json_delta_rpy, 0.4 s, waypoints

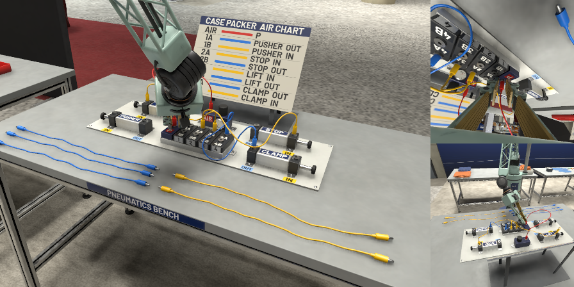R 992 -213 77, 58 40 -71, -57 82 -1, 21. Camera 128 -725 567, 80 34 -49, 41 -91 3

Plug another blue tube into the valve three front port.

{"arm": {"position": {"x": -63.5, "y": -28.5, "z": 68.6}, "rotation": {"roll": -15.8, "pitch": 9.8, "yaw": 7.0}}}
